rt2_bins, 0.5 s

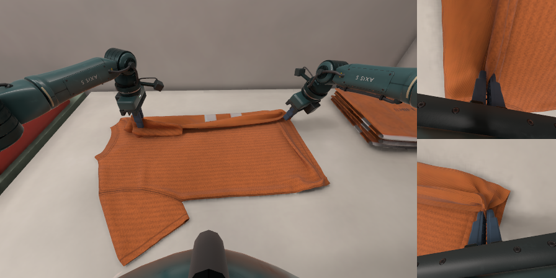R 669 -293 838, 32 20 -93, 53 -85 0, 4. L 612 233 849, 2 1 -100, -100 1 -2, 4. Base. Head 0 43. Camera 112 0 1241, 73 0 -68, 0 -100 0

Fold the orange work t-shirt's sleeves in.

0 123 128 121 127 129 128 249 121 127 115 128 134 128 247 128 128 128 128 128
